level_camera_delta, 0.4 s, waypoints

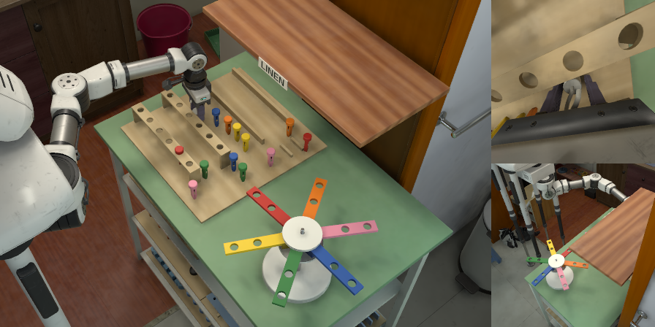R -140 1380 1340, 0 100 0, -45 0 89, 43. Camera 1411, 1 77 63, 100 -1 0

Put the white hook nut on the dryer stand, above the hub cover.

R500500500500500500460
